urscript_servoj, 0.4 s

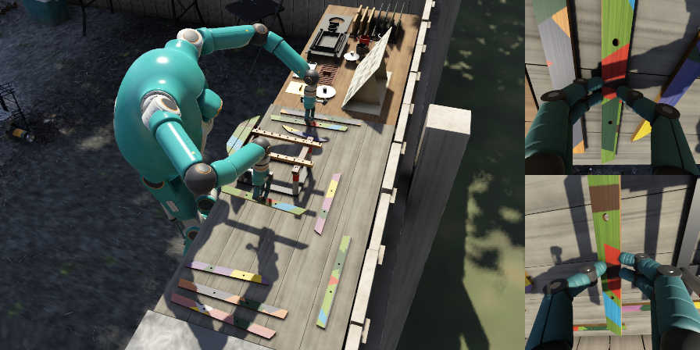R joints 65 76 -68 123 77 -79 -8, 368 -275 835, -1 -4 -100, 33 94 -4, 15, tips 0 -17 143, 12 16 144, -12 16 145. L joints 82 55 -101 65 -74 55 -79, 541 330 739, -1 -5 -100, -20 -98 5, 16, tips 0 13 143, 12 -19 146, -12 -20 146. Torso joints 469. Base. Camera 504 -1520 2134, -7 72 -69, 100 8 -2
servoj([1.1408, 1.3192, -1.1948, 2.1405, 1.3392, -1.3726, -0.1323]) # right
rq_move(224) # right
set_thumb([0.000, -0.017, 0.143]) # right
set_index([0.012, 0.016, 0.144]) # right
set_middle([-0.012, 0.016, 0.145]) # right
servoj([1.4378, 0.9644, -1.7567, 1.1361, -1.2931, 0.9631, -1.3862]) # left
rq_move(223) # left
set_thumb([0.000, 0.013, 0.143]) # left
set_index([0.012, -0.019, 0.146]) # left
set_middle([-0.012, -0.020, 0.146]) # left
set_torso([0.469])
set_base([0.000, 0.000, 0.0000])

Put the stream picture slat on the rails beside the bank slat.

servoj([1.3531, 1.2465, -1.0931, 2.2040, 1.5804, -1.6173, 0.3104]) # right
rq_move(255) # right
set_thumb([0.000, 0.011, 0.127]) # right
set_index([0.012, -0.004, 0.136]) # right
set_middle([-0.012, -0.004, 0.136]) # right
servoj([1.4329, 0.9565, -1.7593, 1.1294, -1.2948, 0.9598, -1.3850]) # left
rq_move(252) # left
set_thumb([0.000, -0.014, 0.127]) # left
set_index([0.012, 0.004, 0.136]) # left
set_middle([-0.012, 0.004, 0.136]) # left
set_base([0.000, 0.000, -0.0001])
